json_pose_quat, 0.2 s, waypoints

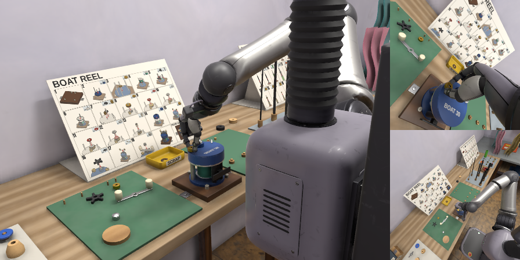R 398 -94 110, 0 0 -100, 99 -13 0, 6, tips 13 26 104, 15 51 106, 6 38 53, -9 37 46. Base. Camera -158 409 429, 69 -64 -35, -69 -72 -5
{"arm": {"position": [0.398, -0.094, 0.110], "rotation": [0.000, 0.750, 0.661, -0.002], "gripper": 0.006, "thumb": [0.013, 0.026, 0.104], "index": [0.015, 0.051, 0.106], "middle": [0.006, 0.038, 0.053], "ring": [-0.009, 0.037, 0.046]}, "base": [0.000, 0.000, 0.000]}

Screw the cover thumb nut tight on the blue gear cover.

{"arm": {"rotation": [0.000, 0.779, 0.627, -0.002], "gripper": 0.000, "thumb": [0.019, 0.041, 0.099], "index": [0.016, 0.035, 0.100], "middle": [0.005, 0.038, 0.052]}}
